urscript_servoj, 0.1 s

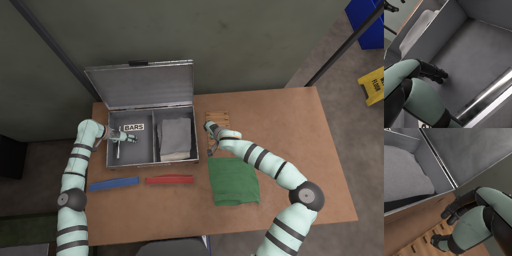R joints 102 66 -102 95 88 -40 51, 608 -200 972, 5 2 -100, 93 37 5, 27, tips 12 20 104, 18 59 105, 3 58 105. L joints 77 34 -55 30 138 -94 -59, 632 198 869, 1 0 -100, 0 100 0, 81, tips 13 11 103, 18 -89 104, 3 -89 105. Torso joints 236. Base. Camera 300 -93 1891, 34 -3 -94, -9 -100 0
servoj([1.7788, 1.1563, -1.7737, 1.6624, 1.5354, -0.6961, 0.8854]) # right
rq_move(171) # right
set_thumb([0.012, 0.020, 0.104]) # right
set_index([0.018, 0.059, 0.105]) # right
set_middle([0.003, 0.058, 0.105]) # right
servoj([1.3366, 0.5891, -0.9674, 0.5189, 2.4147, -1.6378, -1.0385]) # left
rq_move(0) # left
set_thumb([0.013, 0.011, 0.103]) # left
set_index([0.018, -0.089, 0.104]) # left
set_middle([0.003, -0.089, 0.105]) # left
set_torso([0.236])
set_base([0.000, 0.000, 0.0000])

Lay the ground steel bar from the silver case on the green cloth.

set_thumb([0.013, 0.020, 0.104]) # right
set_index([0.018, 0.060, 0.105]) # right
set_middle([0.003, 0.059, 0.105]) # right
servoj([1.3335, 0.5929, -0.9675, 0.5277, 2.4139, -1.6349, -1.0352]) # left
set_thumb([0.013, 0.010, 0.103]) # left
set_index([0.018, -0.089, 0.105]) # left
set_base([0.000, 0.000, 0.0001])
